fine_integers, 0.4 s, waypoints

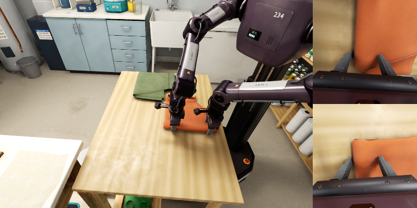R 527 -45 824, -9 -15 -98, -54 -83 17, 65. L 379 61 825, -9 -15 -98, -54 -83 17, 65. Base. Camera 895 420 1505, -36 -64 -68, -87 49 1
52737,-4467,82429,28507,-8418,-637,6496,37905,6066,82545,28505,-8432,-726,6472,0,0,0

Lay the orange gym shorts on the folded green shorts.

52726,-4465,82151,28511,-8415,-633,6497,37899,6008,82260,28507,-8433,-727,6529,2,8,-4
